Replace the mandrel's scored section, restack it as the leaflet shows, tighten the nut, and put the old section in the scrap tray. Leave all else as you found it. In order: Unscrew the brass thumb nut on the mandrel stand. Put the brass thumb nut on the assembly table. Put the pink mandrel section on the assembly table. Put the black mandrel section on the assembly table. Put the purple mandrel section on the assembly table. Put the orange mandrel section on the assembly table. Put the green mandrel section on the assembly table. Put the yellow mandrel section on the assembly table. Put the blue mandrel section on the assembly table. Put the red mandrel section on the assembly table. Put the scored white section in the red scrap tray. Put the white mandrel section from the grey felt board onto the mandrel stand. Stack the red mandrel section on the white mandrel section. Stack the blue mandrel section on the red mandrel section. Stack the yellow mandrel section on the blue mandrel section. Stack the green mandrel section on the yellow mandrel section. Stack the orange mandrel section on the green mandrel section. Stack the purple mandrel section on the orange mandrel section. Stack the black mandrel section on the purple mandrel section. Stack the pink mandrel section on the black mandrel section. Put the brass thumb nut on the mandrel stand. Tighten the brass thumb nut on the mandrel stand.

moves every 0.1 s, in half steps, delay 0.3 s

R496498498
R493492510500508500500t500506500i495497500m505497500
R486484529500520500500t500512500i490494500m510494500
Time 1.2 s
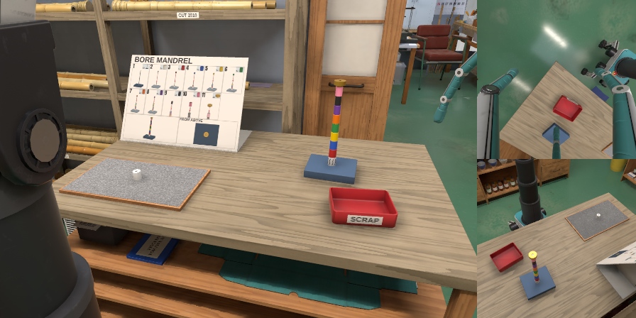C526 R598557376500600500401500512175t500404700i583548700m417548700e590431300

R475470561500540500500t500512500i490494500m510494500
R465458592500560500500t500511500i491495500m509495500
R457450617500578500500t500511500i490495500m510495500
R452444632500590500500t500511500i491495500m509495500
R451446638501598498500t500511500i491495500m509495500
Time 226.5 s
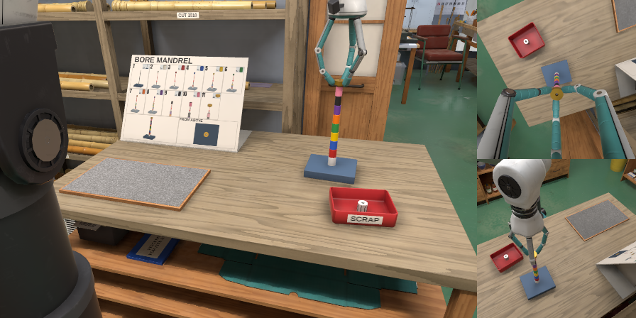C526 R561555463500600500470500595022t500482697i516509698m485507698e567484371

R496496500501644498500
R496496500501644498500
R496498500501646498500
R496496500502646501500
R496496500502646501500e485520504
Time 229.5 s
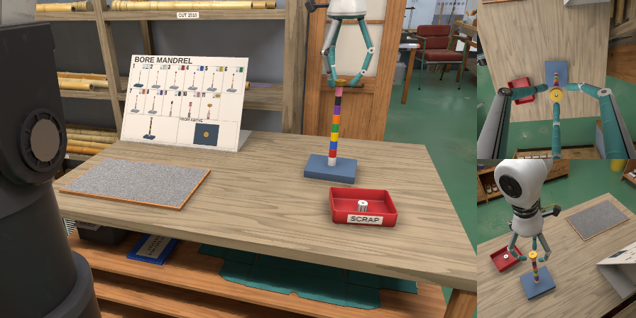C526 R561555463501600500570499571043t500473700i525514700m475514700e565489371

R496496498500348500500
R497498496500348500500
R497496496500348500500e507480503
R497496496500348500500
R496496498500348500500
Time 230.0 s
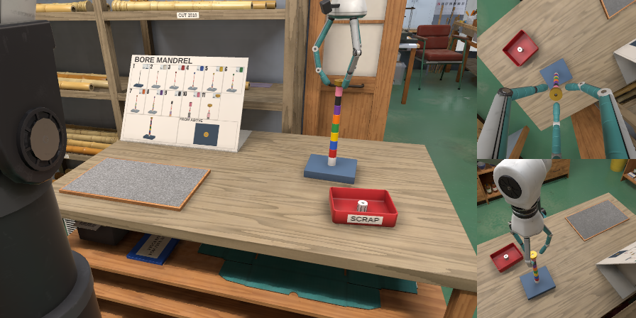C526 R561555463500600500470500595043t500473700i525514700m475514700e567484371

R498496499500348500500
R498496499500348500500
R499498497500348500500
R497498496500346500500e504482502
R497496496501346498500
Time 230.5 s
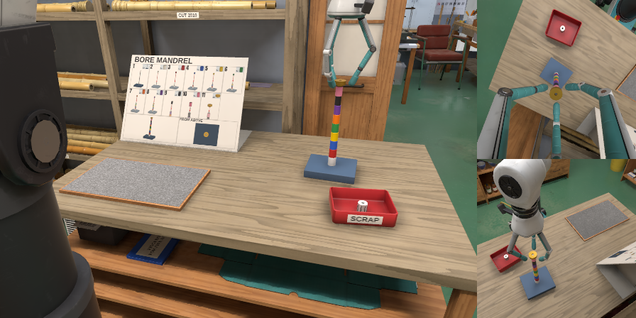C526 R561555463500600500401500517043t500473700i525514700m475514700e569481371

R496496498500346500500
R496496498500352500500
R496496498500368500500
R497498496500390500500
R497498496500430500500
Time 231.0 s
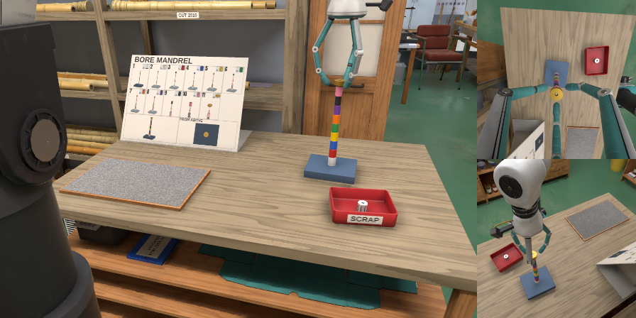C526 R561555463500600500440500420043t500473700i525514700m475514700e570478371

R496496498500464500500
R496496498
hold
hold
hold
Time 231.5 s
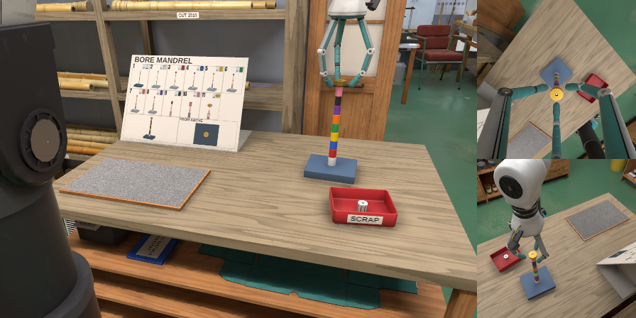C526 R561555463500600500496500400043t500473700i525514700m475514700e570477371

R498498499500506500500t500506500i494497500m505497500
R498498499500510500500t500511500i490494500m510494500
R496496498500510500500t500507498i491495497m509495497
R497496496500508500500t500501500i499499500m501499500
Rt500505499i494497498m505497499
R497496496503510499500t500516496i481490494m517490495
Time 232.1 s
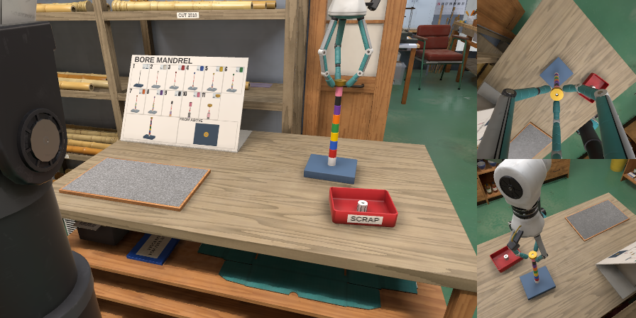C526 R561555463500600500493500400027t500481700i518510700m483510700e570477371

R497496496501532498500t500524492i471484488m528484488
R497496496500562500500t500523491i470483487m528484487e498498504
R497496496500598500500t500521492i472484488m525486489
R497496496500624500500i473485488
R497496496501642498500t500522492i470483487m527485488
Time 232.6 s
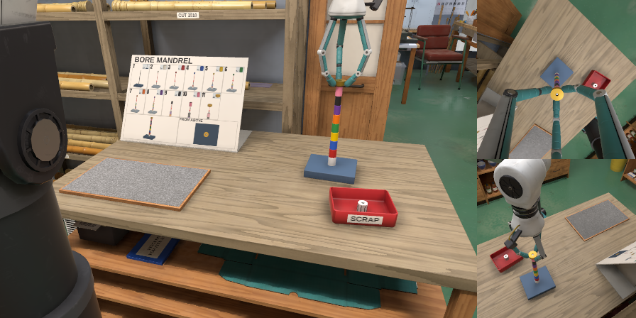C526 R561555463500600500486500401023t500483699i517509699m485508699e570477371

R497496496500648500500
R495496496500650500500m527486488
R495496496500650500500t500521492i471483487e495510502
R495496496500650500500
R495496497501650498500
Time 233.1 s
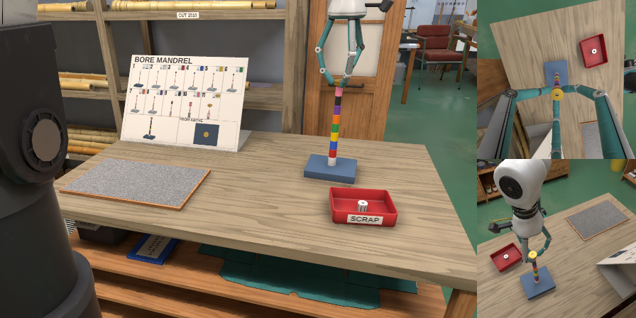C526 R561555463500600500411500454022t500483699i516509699m485508699e569478371

R495496497501650498500
R495496497500652500500t500522492i470483487m529486487
R495496497500652500500
R495496497500650500500e492512503
R494496499500650500500
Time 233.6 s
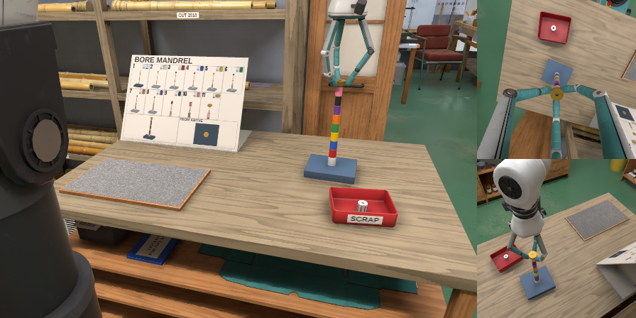C526 R561555463500600500417500556022t500483699i516509699m485508699e568481371

R494496499501650498500
R494496499501650498500
R494496499501650498500
R494496499502650501500
R496496500502648501500e488518506
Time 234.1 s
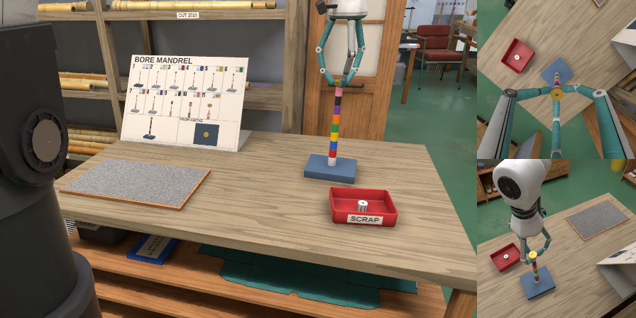C526 R561555463500600500511500599022t500483699i516509699m485508699e567484371

R496496500502632501500
R495496502501614498500
R495496502501596498500
R497496501501588498500
R497496501500580500500
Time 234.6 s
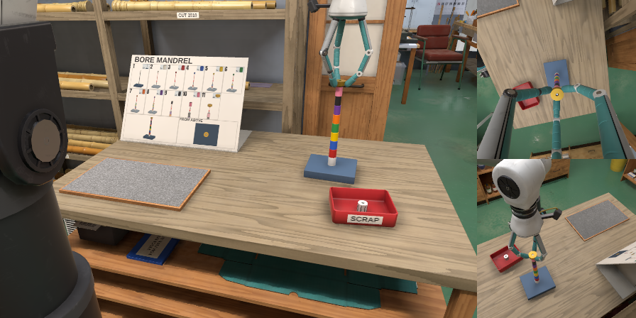C526 R561555463500600500590500543022t500483698i517509699m486509699e565489371

R497496501500572500500i469485487m527483487
R497496501500562500500i467487487m526481487
R498496499500550500500i467490487m525478487e496502503
R498496499501534498500t500520493i466493487m523476487
Rt500519493i466495487m522474487
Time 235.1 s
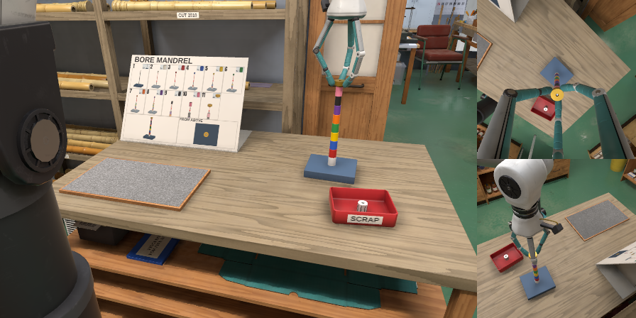C526 R561555463500600500599500484022t500484698i518505699m488513699e563492371

hold
Rt501519494i466496488m521474488
Ri465496487m522473486
hold
hold
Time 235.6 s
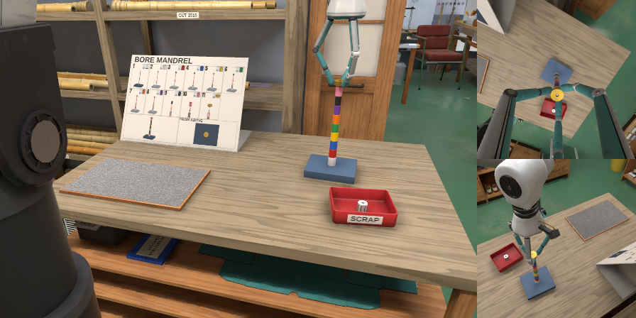C526 R561555463501600500594499466022t500484698i517505699m487513699e562493371

Rt501519493i467496487
R498496495
Rt501519493i466497487m524474486
Rt501521493i465496487m525473485
Rt501521493i464496486m526472484
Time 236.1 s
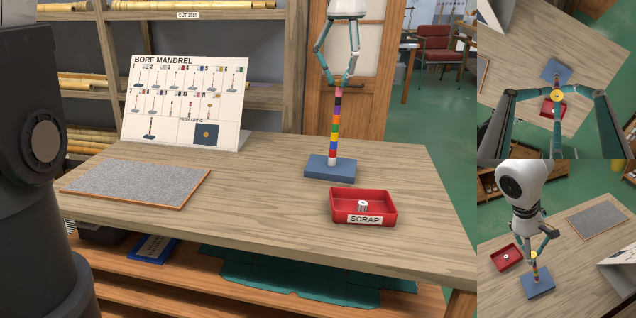C526 R561555463501600500594499466022t500484698i516507699m485511699e562493371

hold
hold
R498494495500522500500i465496487m526473485
R498494495500542500500
R498496495500554500500
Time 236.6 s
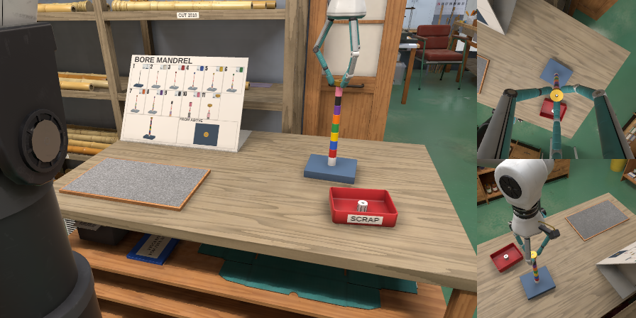C526 R561555463501600500594499467022t500484698i515508699m484510699e562493371

R496496494500550500500
R496496494500534500500t501520493i466497487m525474485
hold
R496496494500508500500
hold
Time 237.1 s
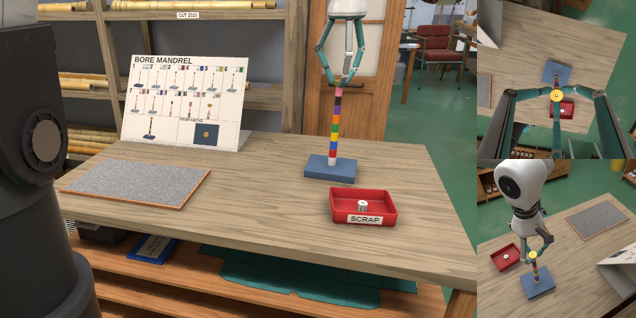C526 R561555463500600500582500443022t500483698i515508699m484510699e561494371

Ri465498487m526473485
hold
R496496494500504500500t500510497i483496495m514486494
R496496494500510500500t500501500i500499500m501500500
R496496494500512500500t500499500i500501500m499500500
R495496496500512500500t500499500i500502500m498500500
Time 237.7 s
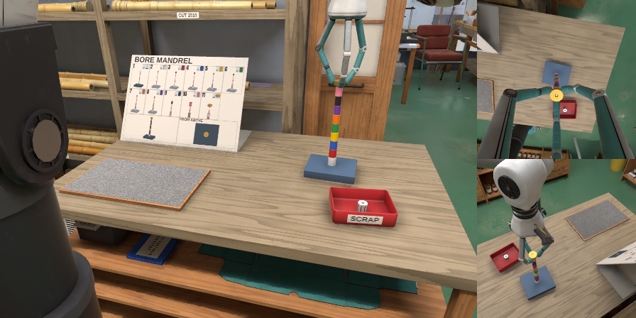C526 R561555463500600500579500439022t500483698i515508699m484510699e561495371

Rt500499500i500503500m497500500
R496496498500502500500t500498500m497501500
R497480496500496500500t500491500i506507499m493504500
R496454498500494500500t500486500i513511499m488506500
R489430486500490500500t500487500i513509499m489506500
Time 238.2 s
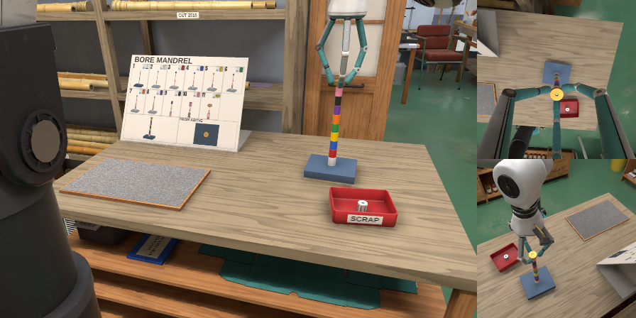C526 R561555463500600500575500434029t500480699i519508700m482511699e561495371

R475418464500484500500i507504500e527478482
R455426432501478498500e546484456
R436450398500474500500i499499501e564484427
R427474385498476499500e568478420
R432490394497478501500e560472427
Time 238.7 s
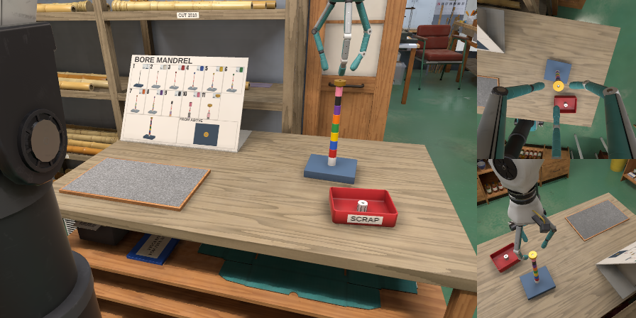C526 R559545460500600500580500440060t500464699i532519699m469518699e563493371

R451494423497484501500e540476448
R470498457
hold
hold
hold
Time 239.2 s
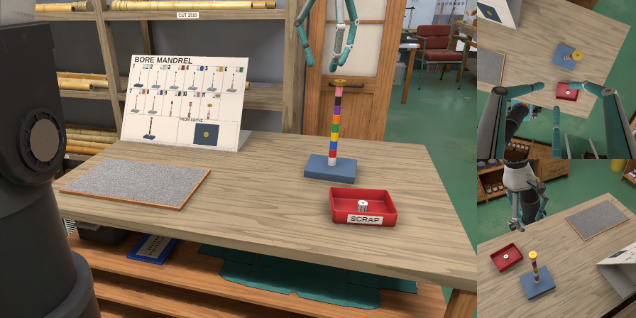C526 R547540441501600501588499453060t500464699i531518700m468518699e575488356

hold
hold
hold
hold
hold
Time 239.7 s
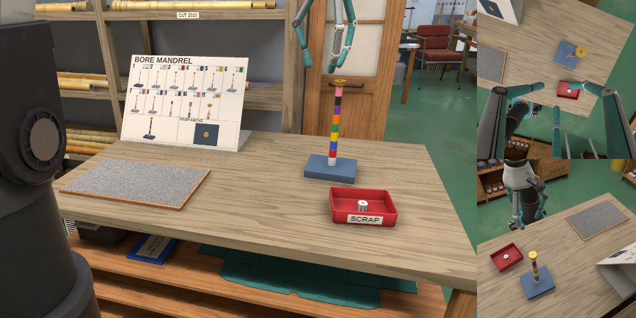C526 R546540440500600500588500453060t500464699i531518700m468518699e576488355

hold
hold
hold
hold
hold
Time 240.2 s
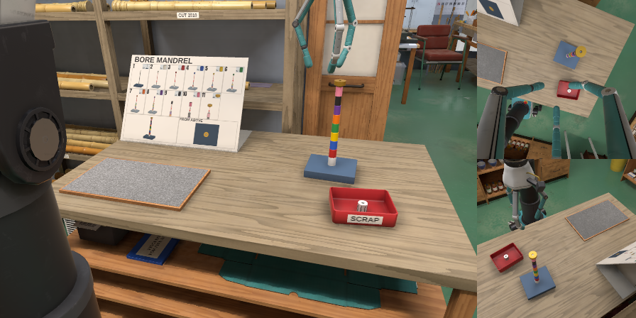C526 R546540440500600500588500453060t500464699i531518700m468518699e576488355

done
